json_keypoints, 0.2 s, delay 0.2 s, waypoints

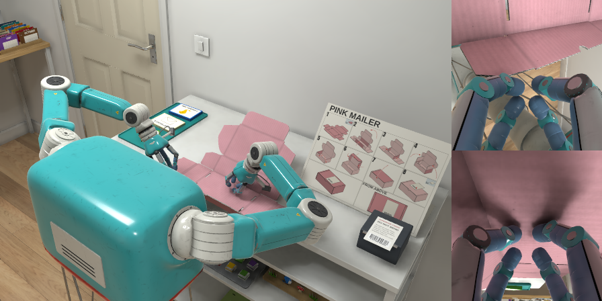R 479 -26 21, 0 51 -86, -73 59 35, 19, tips 0 -16 123, 17 0 123, 0 17 123, -16 0 123. L 339 139 91, 2 -63 -78, 67 -57 48, 14, tips 0 15 122, 12 0 121, 0 -12 121, -12 0 121. Base. Camera -483 -709 968, 66 50 -56, 61 -80 1
{"right": {"points": [478.2, -87.9, 123.7, 492.8, -37.9, 13.9, 464.5, -14.9, 27.4], "thumb": [0.0, -15.7, 123.0], "index": [16.5, 0.0, 123.2], "middle": [0.0, 16.6, 123.3], "ring": [-16.5, 0.0, 123.3]}, "left": {"points": [336.0, 214.5, 184.0, 350.0, 129.6, 98.6, 327.2, 148.8, 82.5], "thumb": [0.0, 15.5, 121.9], "index": [12.0, 0.0, 121.1], "middle": [0.0, -11.8, 121.0], "ring": [-11.9, 0.0, 121.1]}, "base": [0.0, 0.0, 0.000]}

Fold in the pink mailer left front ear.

{"right": {"points": [477.2, -87.9, 113.4, 492.5, -40.8, 1.9, 460.6, -14.5, 17.3], "thumb": [0.0, -21.0, 124.8], "index": [26.9, 0.0, 127.2], "middle": [0.0, 16.9, 123.5], "ring": [-16.2, 0.0, 123.3]}, "left": {"points": [323.0, 230.8, 166.3, 326.2, 144.5, 82.0, 309.8, 159.6, 69.7], "thumb": [0.0, 11.3, 121.9], "index": [8.4, 0.0, 121.4], "middle": [0.0, -9.4, 121.3], "ring": [-8.3, 0.0, 121.4]}, "base": [0.7, 0.0, 0.000]}
